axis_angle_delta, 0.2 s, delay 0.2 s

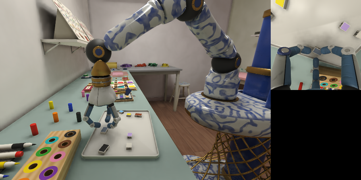R 593 184 25, -1 0 -100, 16 99 0, 30, tips 0 -23 133, 20 11 133, -20 12 133. Base. Camera 503 592 277, -4 -96 -29, -100 4 0

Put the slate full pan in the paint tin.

position: 0.1 -0.1 -0.5; rotation: 0.23 -0.14 -0.96 0.5; gripper: 3.0; thumb: 0.0 0.0 0.0; index: 0.0 0.0 0.0; middle: 0.0 0.0 0.0
base: 0.0 0.0 0.0
